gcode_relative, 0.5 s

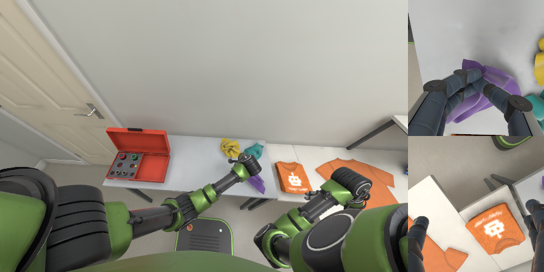R 266 -540 194, 0 0 -100, 42 91 0, 126, tips 0 -75 146, 12 74 147, -12 74 147. L 446 -184 90, 0 0 -100, 100 -4 0, 0, tips 0 4 145, 12 -2 146, -12 -5 147. Base. Camera 106 4 881, 59 5 -81, 8 -100 0

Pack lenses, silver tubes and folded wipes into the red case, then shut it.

T2 G91 G1 X4.5 Y14.2 Z62.7
